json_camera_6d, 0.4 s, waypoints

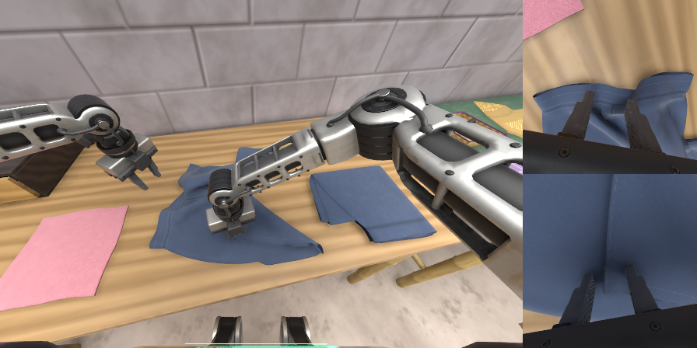R -74 167 505, 0 67 74, 94 -25 22, 38. L -318 15 495, -2 60 80, 41 -73 56, 39. Base. Head 0 48. Camera 1306, 0 -67 -74
{"right": {"position": [-0.074, 0.167, 0.505], "rotation": [-0.336, -0.699, 0.631, 0.942, -0.251, 0.224], "gripper": 0.038}, "left": {"position": [-0.318, 0.015, 0.495], "rotation": [-0.914, -0.332, 0.233, 0.405, -0.725, 0.557], "gripper": 0.039}, "base": [0.000, 0.000, 0.000], "head": [0.001, 0.839]}

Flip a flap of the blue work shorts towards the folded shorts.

{"right": {"position": [-0.074, 0.168, 0.506], "rotation": [-0.337, -0.700, 0.630, 0.942, -0.250, 0.225], "gripper": 0.033}, "left": {"position": [-0.318, 0.014, 0.496], "rotation": [-0.919, -0.326, 0.223, 0.395, -0.728, 0.560], "gripper": 0.039}, "base": [0.000, 0.000, 0.000], "head": [0.001, 0.839]}
